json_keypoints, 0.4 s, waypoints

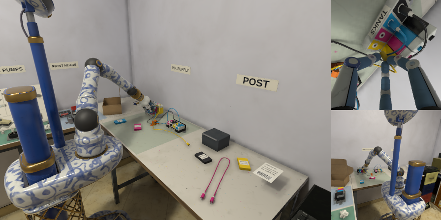R 628 275 84, 71 1 -70, 70 12 71, 9, tips 0 -21 147, 8 7 145, -6 2 144. Base. Camera -145 -893 602, 57 74 -36, 79 -61 0
{"arm": {"points": [542.4, 273.7, 168.4, 617.5, 273.3, 73.6, 638.0, 276.8, 94.4], "thumb": [0.0, -20.6, 146.8], "index": [8.1, 6.9, 145.0], "middle": [-6.5, 2.4, 144.0]}, "base": [0.0, 0.0, 0.000]}

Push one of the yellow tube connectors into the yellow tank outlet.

{"arm": {"points": [546.0, 273.8, 164.6, 616.3, 274.4, 66.4, 636.3, 274.7, 84.3], "thumb": [0.0, -20.7, 146.9], "index": [-5.3, 4.4, 137.9], "middle": [6.3, 1.9, 137.5]}, "base": [0.0, 0.2, 0.000]}
